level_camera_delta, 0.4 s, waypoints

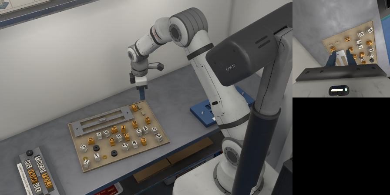R -61 1007 1100, 1 100 -1, 11 -1 -99, 32. Base. Camera 1159, -3 68 73, 100 4 0

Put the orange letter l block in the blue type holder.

R471567555500452500500 B500500500
